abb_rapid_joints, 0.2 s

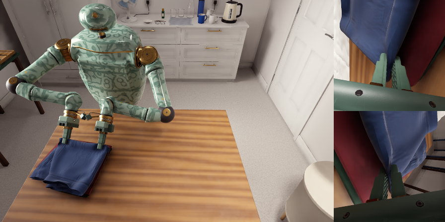R joints 86 32 -105 126 51 -106 46, 498 -94 65, 74 2 -67, 67 1 74, 8. L joints 56 30 -75 125 44 -118 30, 493 90 63, 74 0 -68, -68 -4 -74, 10. Torso joints 255. Base. Camera 1104 541 866, -75 -15 -64, -20 98 0
T_ROB_R: MoveAbsJ [85.6,31.5,-105.3,125.7,51.2,-106.4,46.3], vmax, fine, tool0;
T_ROB_R: g_MoveTo 7.5;
T_ROB_L: MoveAbsJ [56.1,29.8,-75.2,125.4,44.4,-117.7,29.7], vmax, fine, tool0;
T_ROB_L: g_MoveTo 10.4;
Set_torso [255.1];
Set_base [0.0,0.0,0.0];

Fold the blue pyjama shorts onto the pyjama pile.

T_ROB_R: MoveAbsJ [85.3,31.5,-105.4,126.2,51.1,-107.1,46.9], vmax, fine, tool0;
T_ROB_R: g_MoveTo 4.5;
T_ROB_L: MoveAbsJ [55.6,30.0,-75.3,126.0,44.3,-118.3,30.0], vmax, fine, tool0;
T_ROB_L: g_MoveTo 5.4;
Set_base [0.2,-0.2,0.0];
